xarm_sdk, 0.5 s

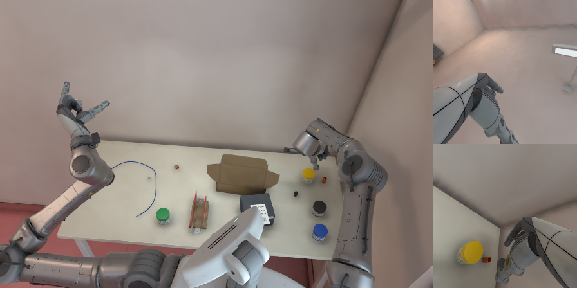R 804 -191 905, -7 -38 -92, 97 -22 2, 17, tips 16 27 122, 18 72 123, 6 47 79, -11 43 71. L 435 562 1391, 100 1 10, 5 -94 -35, 73, tips 9 10 133, 16 -111 135, 7 -47 81, -11 -43 71. Base. Camera -240 -11 2061, 65 17 -74, 27 -96 2
right.set_servo_cartesian([804.5, -190.8, 904.8, 179.0, 22.8, 76.7])
right.set_gripper_position(136)
right.move_thumb(15.8, 26.7, 122.1)
right.move_index(17.7, 72.4, 123.0)
right.move_middle(6.4, 46.7, 79.4)
right.move_ring(-10.8, 42.8, 71.3)
left.set_servo_cartesian([435.5, 562.4, 1390.9, -74.6, -68.8, -103.6])
left.set_gripper_position(597)
left.move_thumb(8.7, 10.1, 133.0)
left.move_index(16.4, -110.9, 134.7)
left.move_middle(6.6, -47.1, 80.6)
left.move_ring(-11.0, -43.3, 71.4)
base.move(0.0, 0.0, 0.0)

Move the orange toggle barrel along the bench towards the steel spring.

right.set_servo_cartesian([807.0, -210.6, 856.9, 178.6, 28.0, 95.7])
right.set_gripper_position(132)
right.move_thumb(15.6, 28.0, 122.3)
right.move_index(17.0, 73.7, 123.2)
right.move_middle(6.4, 46.8, 79.7)
right.move_ring(-10.8, 43.8, 71.3)
left.set_servo_cartesian([435.4, 562.0, 1391.2, -74.8, -68.8, -103.3])
left.set_gripper_position(598)
left.move_thumb(8.8, 9.9, 133.1)
left.move_index(17.2, -112.5, 134.8)
left.move_middle(6.5, -47.4, 81.2)
left.move_ring(-11.0, -43.3, 71.3)
base.move(0.1, -0.1, 0.0)
